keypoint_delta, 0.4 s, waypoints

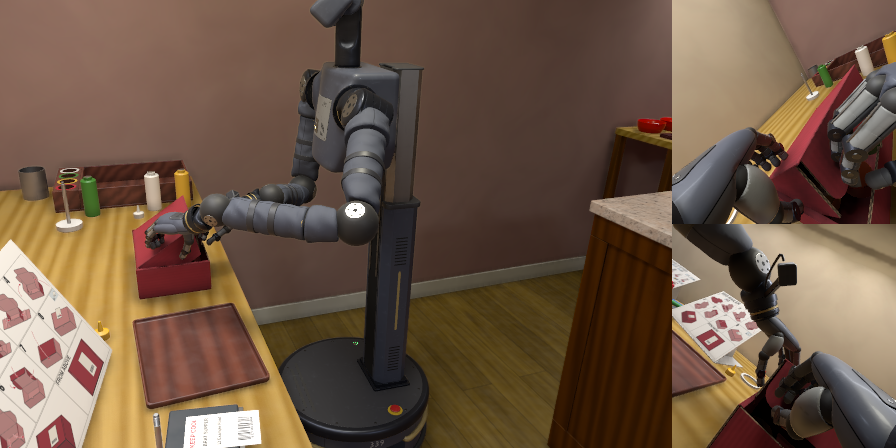R -315 576 1326, -53 69 -49, -51 -72 -47, 10, tips 15 35 124, 21 59 125, 4 60 125, -13 58 121, -28 62 109. L -390 578 1266, -28 92 27, 86 37 -35, 52, tips 15 -13 124, 21 -82 125, 4 -80 125, -12 -81 122, -28 -83 109. Base. Camera 1480, 1 37 93, 100 -2 0

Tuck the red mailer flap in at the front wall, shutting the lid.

R504519502498497499502504503t500500500i500500500m500499500r499506502l500500500 L495504509515500486519515484t500500500i501504500m500500500r500500500l500500500 B500500500
